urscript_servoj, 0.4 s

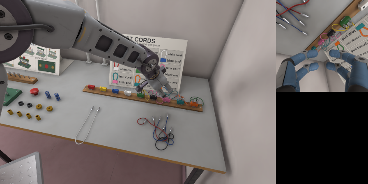R joints -13 25 101 6 20 -83, 980 161 149, 54 16 -83, -6 99 15, 26, tips 18 -17 131, 18 25 130, -18 17 131, -18 -17 130. Torso joints 300. Camera 601 -259 622, 38 63 -67, 87 -49 3
servoj([-0.2234, 0.4426, 1.7598, 0.1077, 0.3437, -1.4567])
rq_move(203)
set_thumb([0.018, -0.017, 0.131])
set_index([0.018, 0.025, 0.130])
set_middle([-0.018, 0.017, 0.131])
set_ring([-0.018, -0.017, 0.130])
set_torso([0.300])

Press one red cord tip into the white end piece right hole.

servoj([-0.2007, 0.4881, 1.6328, 0.0764, 0.6920, -2.0225])
rq_move(213)
set_thumb([0.018, -0.018, 0.131])
set_index([0.018, 0.020, 0.130])
set_middle([-0.018, 0.018, 0.131])
set_ring([-0.018, -0.017, 0.131])
